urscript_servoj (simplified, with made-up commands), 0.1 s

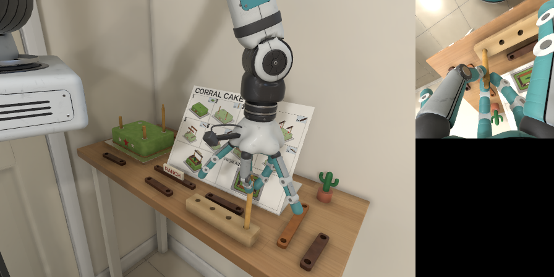R joints 24 34 123 1 23 -49, 446 -172 967, 0 1 -100, 91 41 0, 9, tips 0 -9 147, 102 -33 138, 9 12 147, -8 11 147, -102 -34 138. Torso joints 841. Base. Camera 118 -485 1257, 52 76 -39, 83 -55 3
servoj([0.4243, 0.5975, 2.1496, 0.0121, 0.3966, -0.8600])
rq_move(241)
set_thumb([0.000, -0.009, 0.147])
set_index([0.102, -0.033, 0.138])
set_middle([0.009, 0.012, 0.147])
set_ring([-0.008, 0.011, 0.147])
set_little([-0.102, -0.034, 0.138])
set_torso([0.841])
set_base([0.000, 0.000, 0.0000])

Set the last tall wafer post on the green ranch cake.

servoj([0.4115, 0.5575, 2.1627, 0.0111, 0.4238, -0.8462])
rq_move(255)
set_thumb([0.000, -0.003, 0.143])
set_index([0.096, -0.031, 0.142])
set_middle([0.006, 0.007, 0.144])
set_ring([-0.004, 0.005, 0.143])
set_little([-0.102, -0.033, 0.138])
